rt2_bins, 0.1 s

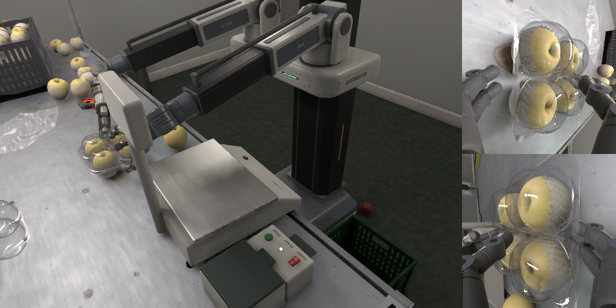R 798 -100 73, 37 72 -59, 2 -64 -77, 65, tips 0 -41 145, 12 44 147, -12 39 147. L 795 57 86, 38 -69 -62, 1 -66 75, 95, tips 0 58 145, 12 -54 147, -12 -54 147. Camera 962 968 681, -42 -68 -60, -81 58 -8

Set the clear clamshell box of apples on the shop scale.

0 128 128 128 128 128 128 153 128 128 128 128 128 128 128 128 128 128 123 125 128 128 128 79 128 127 128 128 129 128 128 129 128
